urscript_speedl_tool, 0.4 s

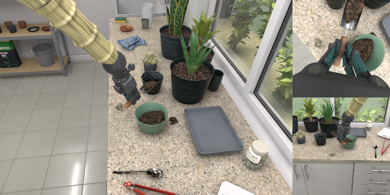R -56 625 738, 25 93 26, 73 0 -68, 19. Camera 1603, 0 65 76, 100 0 0

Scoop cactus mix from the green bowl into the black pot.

speedl(in_tool([0.131, -0.095, 0.045, 0.08, -0.08, -0.23]), a=5)
rq_move(255)
